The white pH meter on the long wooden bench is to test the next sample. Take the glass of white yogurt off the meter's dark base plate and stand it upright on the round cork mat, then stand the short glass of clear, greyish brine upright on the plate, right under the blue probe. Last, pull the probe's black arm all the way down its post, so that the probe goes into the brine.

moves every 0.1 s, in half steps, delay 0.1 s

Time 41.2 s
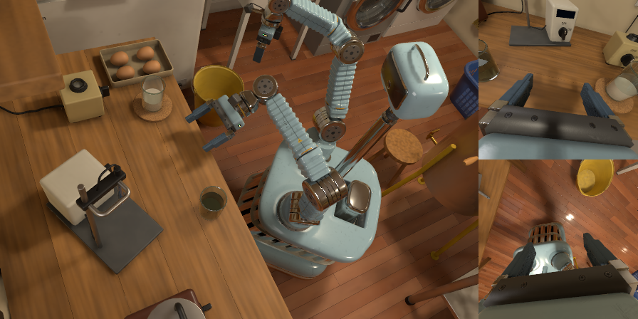C559 R574759513500600500533500594094e646734508 L519740401424544453447500585094e608733366

L568494389493462507500
L568492391491464507500
L564492396491466505500
L560492408493470505500
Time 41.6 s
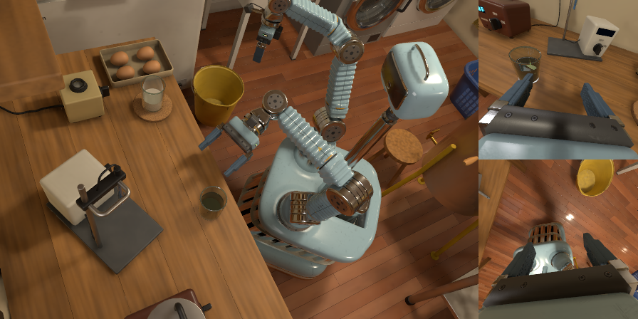C559 R574759513500600500533500594094e646734508 L532739380434537435429500571094e625732364

L546494429496474504500
L531496451496482504500e531500507
L517496474
hold
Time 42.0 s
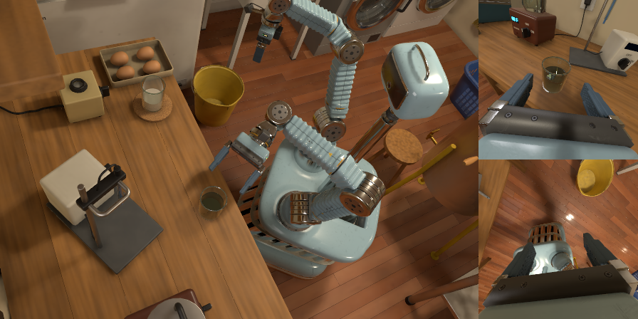C559 R574759513500600500533500594094e646734508 L540738367444534424420500559094e635732365

hold
hold
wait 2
L493504487
L485510472
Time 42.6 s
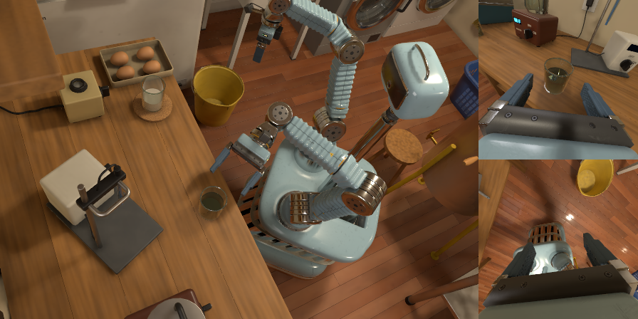C559 R574759513500600500533500594094e646734508 L540738367444533424419500559094e637732365

L473520453500502500500
L464526444
L460528441
L463522448
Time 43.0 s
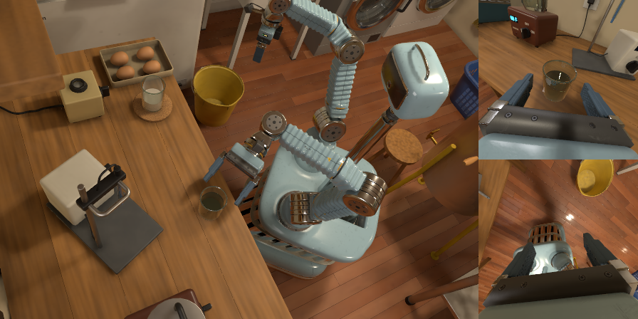C559 R574759513500600500533500594094e646734508 L535742359444533424420500560094e637732365

L470512457
L479506468
L488502481
hold
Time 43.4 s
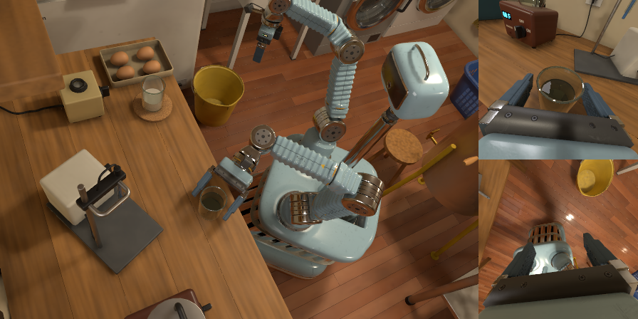C559 R574759513500600500533500594094e646734508 L529746351444534424420500560094e635732364

hold
L502496500500500500460
L502496500500500500460
L502498500500500500460
